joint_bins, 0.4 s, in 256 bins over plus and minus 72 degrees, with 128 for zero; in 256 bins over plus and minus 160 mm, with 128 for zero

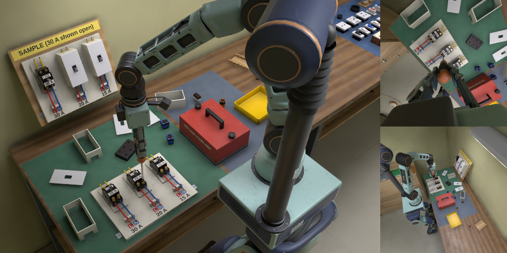R joints -35 12 9 117 -3 52 -23, 321 275 1017, 0 -1 -100, 93 -36 0, 32. Torso joints 366. Base. Camera -399 664 1920, 55 -44 -71, -62 -79 1

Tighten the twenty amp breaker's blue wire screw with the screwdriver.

118 128 118 128 131 128 216 0 128 128 128 128
